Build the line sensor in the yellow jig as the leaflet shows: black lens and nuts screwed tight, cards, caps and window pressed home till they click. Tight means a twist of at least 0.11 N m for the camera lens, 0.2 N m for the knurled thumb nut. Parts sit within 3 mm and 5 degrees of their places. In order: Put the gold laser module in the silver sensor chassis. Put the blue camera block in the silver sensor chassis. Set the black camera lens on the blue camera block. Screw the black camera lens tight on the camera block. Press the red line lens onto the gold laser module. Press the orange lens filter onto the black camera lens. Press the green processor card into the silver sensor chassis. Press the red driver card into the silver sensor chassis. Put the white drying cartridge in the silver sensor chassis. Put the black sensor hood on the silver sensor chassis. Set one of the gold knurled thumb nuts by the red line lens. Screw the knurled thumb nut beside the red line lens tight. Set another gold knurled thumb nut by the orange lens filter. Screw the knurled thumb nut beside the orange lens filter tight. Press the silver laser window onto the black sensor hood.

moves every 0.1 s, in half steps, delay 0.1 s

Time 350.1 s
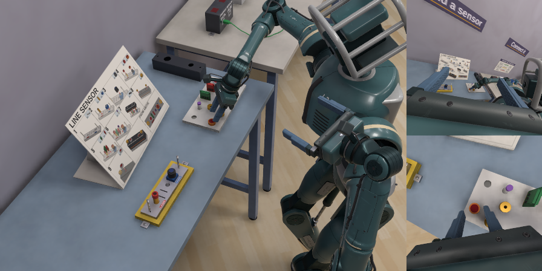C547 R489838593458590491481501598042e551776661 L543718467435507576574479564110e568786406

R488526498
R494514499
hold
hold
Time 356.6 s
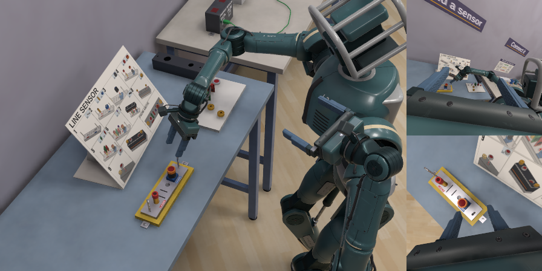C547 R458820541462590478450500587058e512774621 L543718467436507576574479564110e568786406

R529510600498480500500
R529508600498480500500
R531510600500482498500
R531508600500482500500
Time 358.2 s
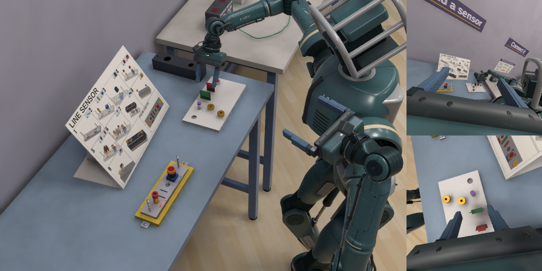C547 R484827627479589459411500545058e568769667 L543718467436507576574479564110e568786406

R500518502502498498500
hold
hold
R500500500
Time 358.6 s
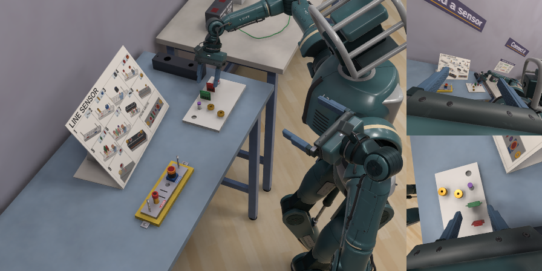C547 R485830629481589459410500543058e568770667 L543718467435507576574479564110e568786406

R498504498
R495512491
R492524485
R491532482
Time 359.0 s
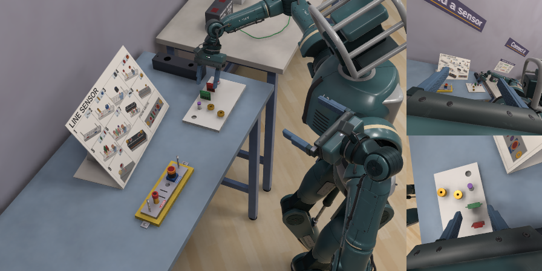C547 R484832628481589459410500543058e567770667 L543718467435507576574479564110e568786406

R493536481
R494530485500500502500
R495520491
R497510495
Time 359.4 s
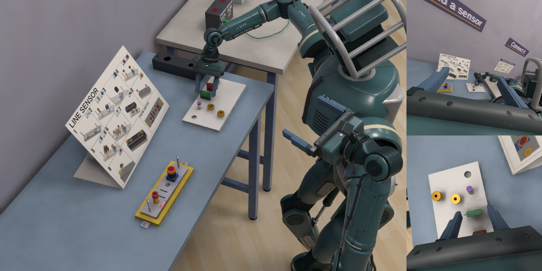C547 R482839625481589459409500543058e564772666 L543718467435507576574479564110e568786406

hold
hold
R502500500500500500460
R500500500500500500460
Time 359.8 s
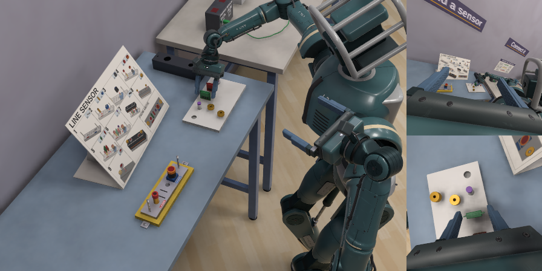C547 R482840624481589459410500543052e563773666 L543718467435507576574479564110e568786406

R500500500500500500460
R500500500500500500460
R500500500500500500490
R500500500500500500490
R500500500500500500490
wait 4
R500482500
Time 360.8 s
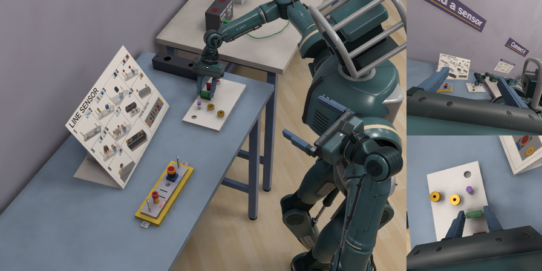C547 R482840624481589459410500543043e563773666 L543718467435507576574479564110e568786406

R498460498
R493440483
R488430464e486484500
R480440436e469490491
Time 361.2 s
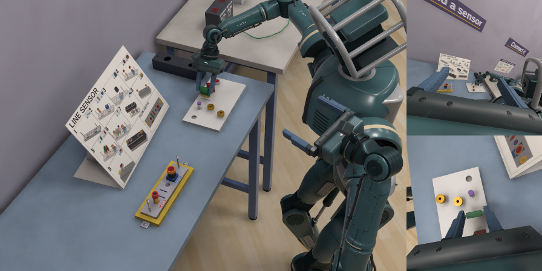C547 R481830622480589459410500543043e562770666 L543718467435507576574479564110e568786406

R471456412500502500500e448504482
R467474400
R466480395
R468482396
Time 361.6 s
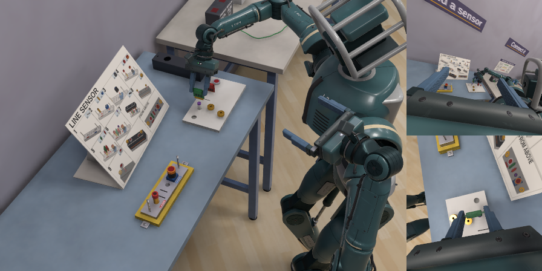C547 R476822606481589459410500543043e553771663 L543718467435507576574479564110e568786406

R468482396
R466484395
R466484397e428496444
R468482396500502502500
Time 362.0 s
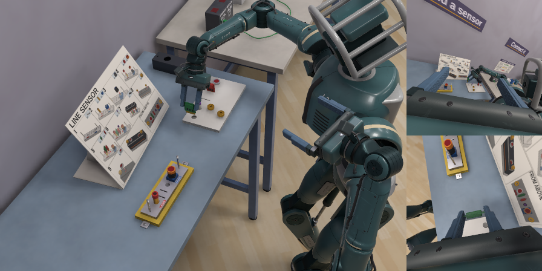C547 R469818583481589459410500543043e537773653 L543718467435507576574479564110e568786406

R468482398
R468484398
R468484398
R468482396
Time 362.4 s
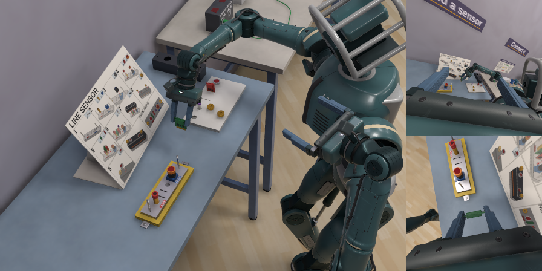C547 R461814558481589460410500544043e519772634 L543718467435507576574479565110e568786406

R468482396
R468482398
R468482398500502502500
R468482398
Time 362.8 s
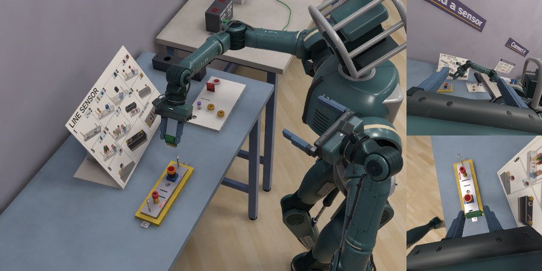C547 R454811538481589459410501544043e511770619 L543718467435507576574479565110e568786406

R468486398
R470502406
R473522417
R480546444
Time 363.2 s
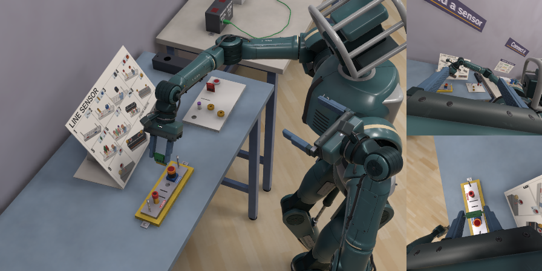C547 R448809516481589460410501545043e506768596 L543718467435507576574479565110e568786406

R491564470
R496576489
R498576498
R500564502
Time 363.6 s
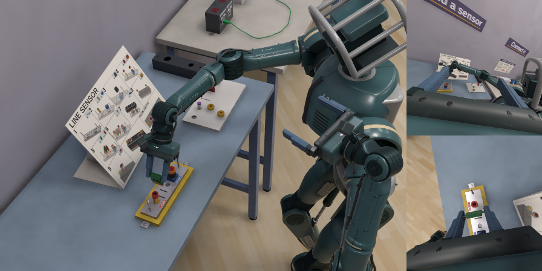C547 R445821508480589459411500545043e506774585 L543718467435507576574479565110e568786406

R500548502
R500526502
hold
hold
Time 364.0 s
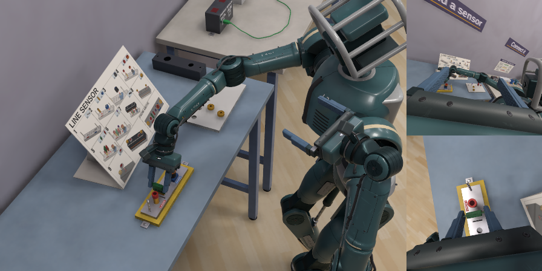C547 R445832508480589459411500545043e507779585 L543718467435507576574479564110e568786406

hold
R500502500
R500506498
R502510498
R502510498
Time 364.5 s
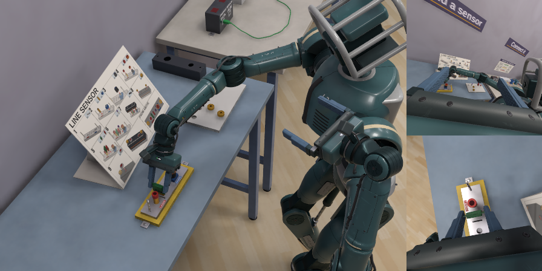C547 R445833508480589459411500545043e507780584 L543718467435507576574479564110e568786406

R500510500
R500510500
R500510500
R500510500
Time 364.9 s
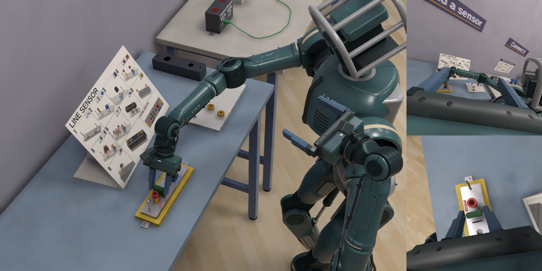C547 R445835507480589459411500545043e507781584 L543718467435507576574479564110e568786406

R500512500
R500514500
R500516500
R500520500
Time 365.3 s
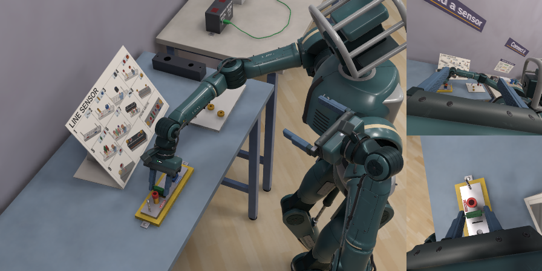C547 R445836507480589459411500545043e508782584 L543718467435507576574480564110e568786406

R500522500
R500522500
R500522500
hold
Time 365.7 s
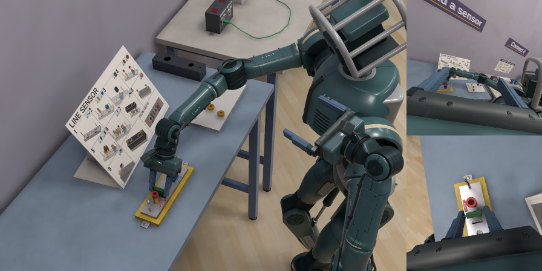C547 R445837508480589459411500545043e508782584 L544718468435507576574480564110e568786406

hold
R500512500
R500502500502500500510
R500500498
R500500498502500500500
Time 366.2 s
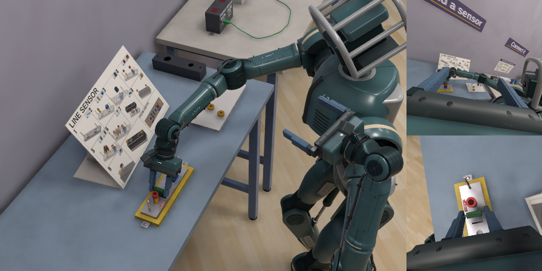C547 R445837508480589459411501545043e508782584 L543718467435507576574479564110e568786406

hold
hold
hold
R500496500
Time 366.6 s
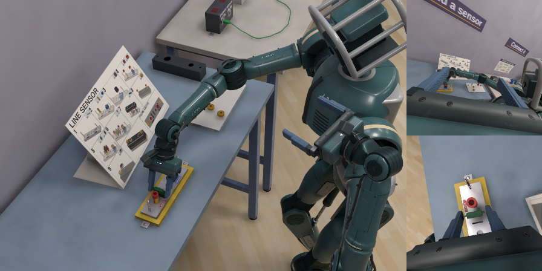C547 R445837507480589460411500545053e508782584 L543718467435507576574479564110e568786406

R500482502
R500464502
R500444502
R503430509
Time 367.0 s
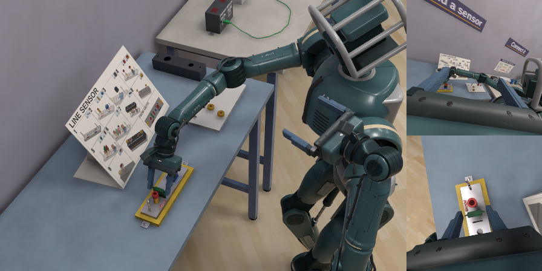C547 R445833507480589460411500545053e507780585 L543718467435507576574479564110e568786406

R509426534
R521436562
R529464588
R533492600500498498495
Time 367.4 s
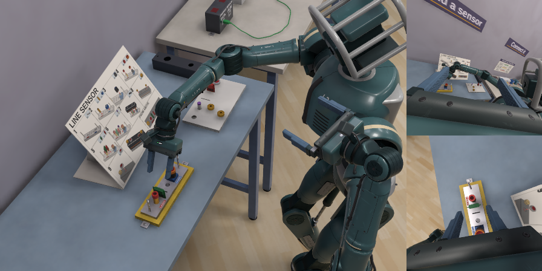C547 R447818514479589460411500545053e506773595 L543718467436507576574479564110e568786406

R534508605
R534510605e532500608
R536512605
R536512607
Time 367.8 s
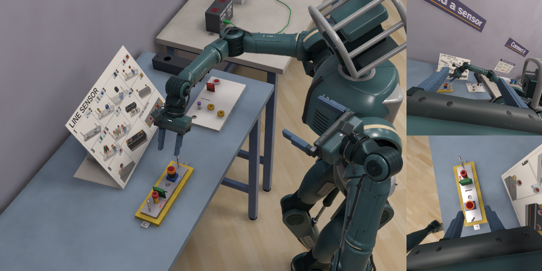C547 R455818539479589460410499544048e513773624 L543718467436507576574479564110e569786405

R536512605
R534510605
R534510605500498498500
R536510607
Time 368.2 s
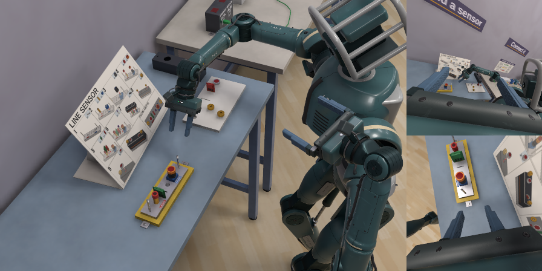C547 R463819562479589460410499544048e526774643 L543718467436507576574479564110e569786405

R536510605
R534510605
R534510605
R534510605500498498500
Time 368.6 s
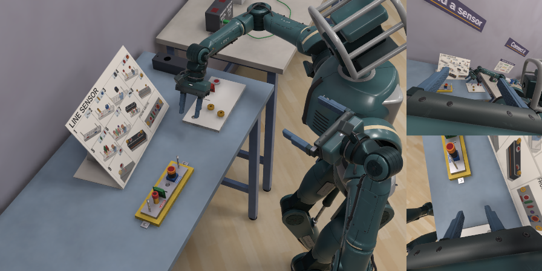C547 R471822585480589460410499544048e542774657 L543718467436507576574479564110e569786405

R534508603
R534508603
R534510605
R534510605
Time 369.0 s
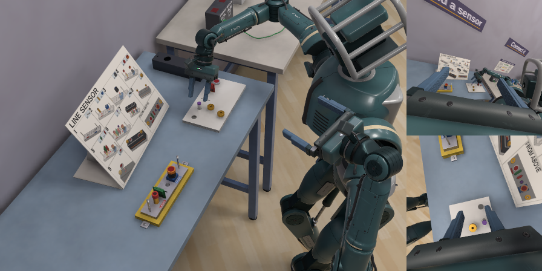C547 R479823607480589459410500543048e558772665 L543718467436507576574479564110e569786405

R534508605
R534508605
R533510600500498498500
R530512590
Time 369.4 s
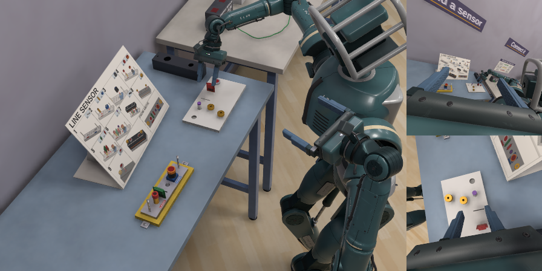C547 R485825627480589459410499543048e569769668 L543718467436507576574479564110e569786405

R518520555
R506526523
R499518504
hold
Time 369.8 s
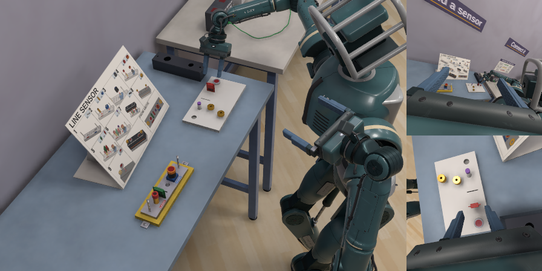C547 R490829640481589459409500542048e574768668 L543718467436507576574479564110e569786405

R500502500
hold
R500504498
R497514491500502500500
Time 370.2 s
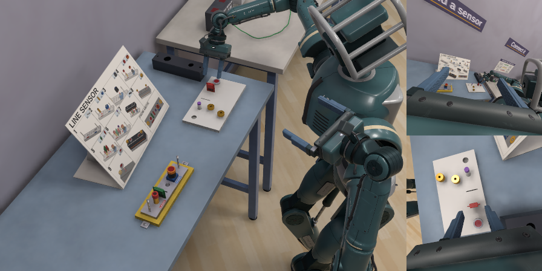C547 R489830640481589459409500542048e574768668 L543718467435507576574479564110e569786405

R496528487
R494536485
R492536485
R494530487
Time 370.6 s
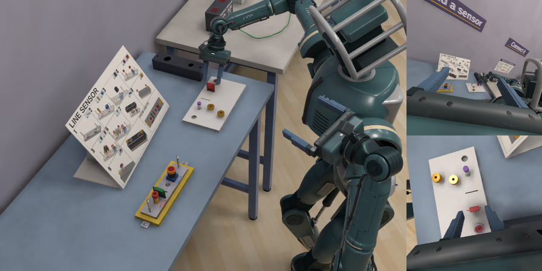C547 R488836637481589459410500543048e572769668 L543718467435507576574479564110e569786405

R496522489
R499512494
hold
R500500500
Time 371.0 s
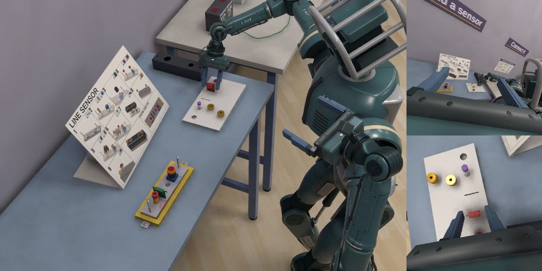C547 R488840636481589459410500543048e570770668 L543718467435507576574479564110e569786405

R500500500500500500460
R500500500500500500460
R500500500500500500460
R500500500500500500464
hold
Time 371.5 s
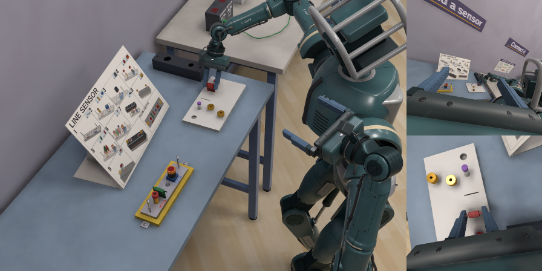C547 R488840636481589459410500543033e570770668 L543718467435507576574479564110e569786405

hold
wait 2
R500482500
R498462498
R494442485
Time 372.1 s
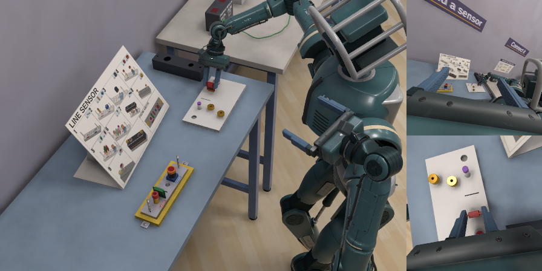C547 R487836635481589459410500543033e570770668 L543718467436507576574479564110e569786405

R487430468
R479440440500502500500e476496498
R473458415e459500491
R469474404e445504487
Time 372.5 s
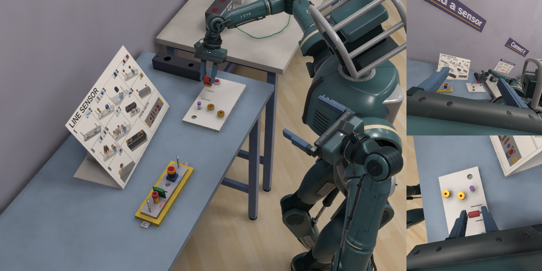C547 R483824623480589460410500544033e566769667 L543718467435507576574480564110e568786406

R467482400
R468482398
R469484400
R467484400
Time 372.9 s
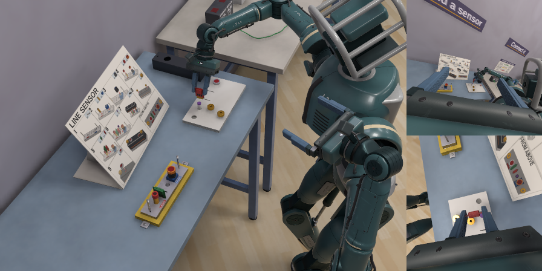C547 R477820602481590460410500544033e552771662 L543718467435507576574479564110e568786406

R466484397
R468484398
R469484400
R467484400
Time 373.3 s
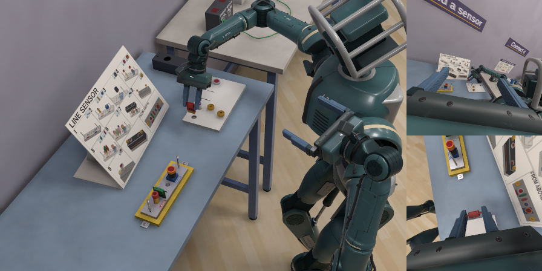C547 R470817582481590460410501544033e539772655 L543718467435507576574479564110e568786406

R467484400500502502500e435492439
R469486400
R467484400
R467484400
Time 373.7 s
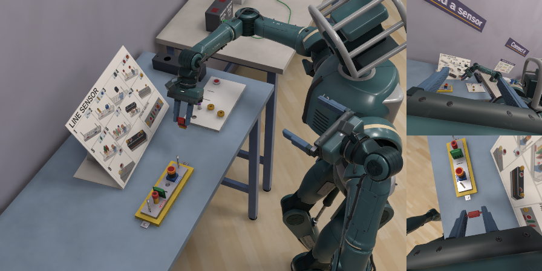C547 R463814560481590460410501544033e524771641 L543718467435507576574479565110e568786406

R467482402
R469484402
R469484400
R467486400
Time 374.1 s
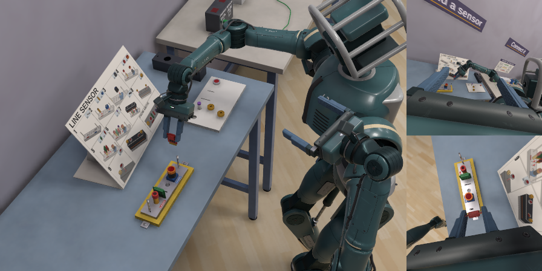C547 R456810539481590460410501544033e512770623 L543718467435507576574479565110e568786406

R469490400
R472506410
R475526425
R483550451
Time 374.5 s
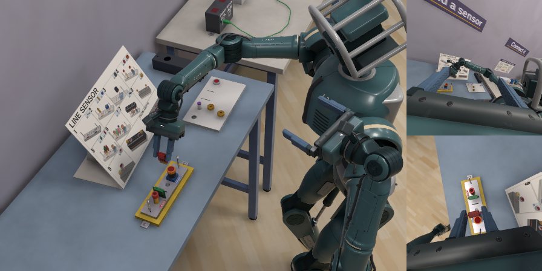C547 R449810518481590460410501544033e506769601 L543718467435507576574479565110e568786406

R490566474
R495576493
R500574500500500502500
R500560502
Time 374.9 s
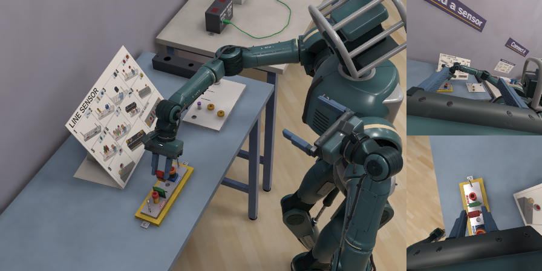C547 R447826513481589460410501545033e506777593 L543718467435507576574479564110e568786406

R500544500
R502524500
R502508500
hold
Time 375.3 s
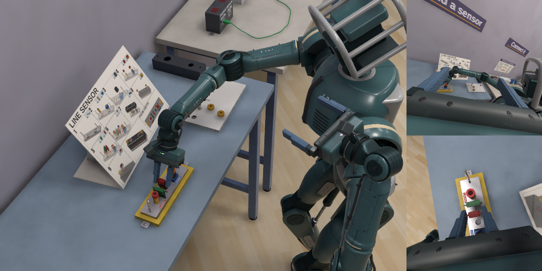C547 R447832513480589460411500545033e507780592 L543718467435507576574479564110e568786406

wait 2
R500504500
R498508500
R500510500500502500500
R500510500
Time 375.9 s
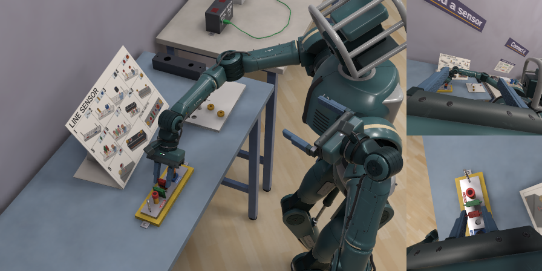C547 R447833513480589460411500545033e507780592 L543718467435507576574479564110e568786406

R500510502
R500510500
R500510500
R500512500
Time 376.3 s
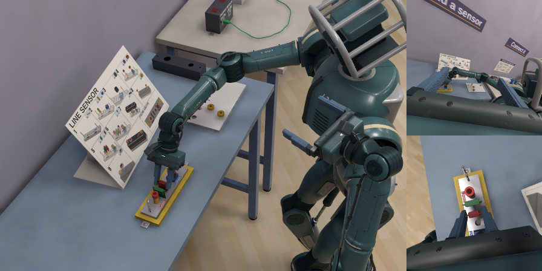C547 R447835513480589460411500546033e507781592 L543718467435507576574479564110e568786406

R500514500
R500516500
R500518500
R500522500
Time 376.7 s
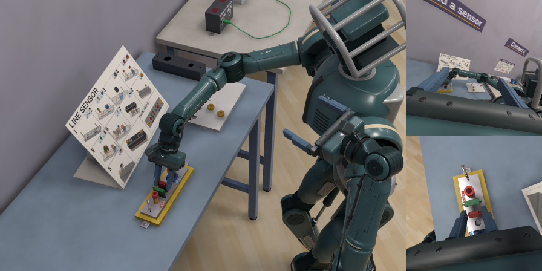C547 R448836513479589460411500546033e507782592 L543718467435507576574480564110e568786406

R500524500
R500522500
hold
hold
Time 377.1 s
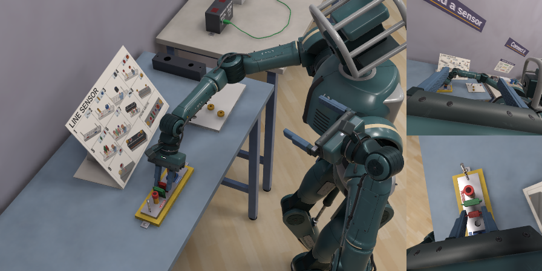C547 R447837513479589459411500546033e508782592 L544718468435507576574480564110e568786406

R500512500
R500504500502500498510
R500502500
hold
hold
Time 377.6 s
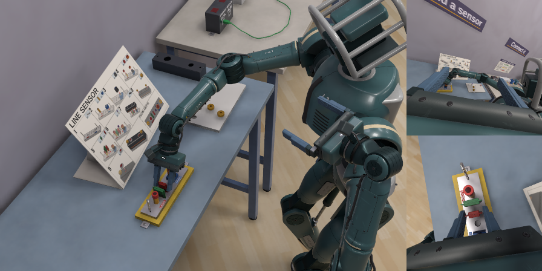C547 R447838513480589460411501546043e507782592 L543718467435507576574479564110e568786406

R500496500
R500482498
R498464500
R498444502500506500500
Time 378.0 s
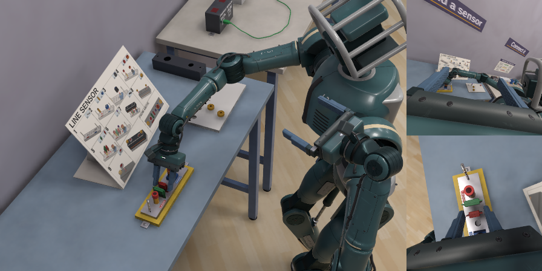C547 R448836513480589460411501545043e507781592 L543718467435507576574479564110e568786406

R501432508502516498500
R507428530503526496500
R516434555503534496500
R524462581503534496500e506466580
